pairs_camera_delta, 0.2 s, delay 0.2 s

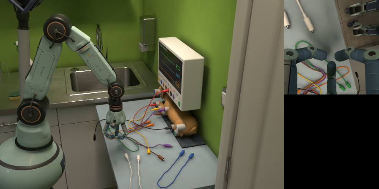R -122 204 1477, -3 92 39, -84 -24 49, 16, tips 0 -18 130, 13 7 130, -13 7 129. Camera 887, -1 -90 -43

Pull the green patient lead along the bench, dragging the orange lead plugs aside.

position x=-39 y=-29 z=+86 rotation rx=+1.8 ry=-16.8 rz=-9.2 grip=+9 thumb thumb_x=+0 thumb_y=-3 thumb_z=+2 index index_x=+4 index_y=+3 index_z=+3 middle middle_x=-5 middle_y=+3 middle_z=+3
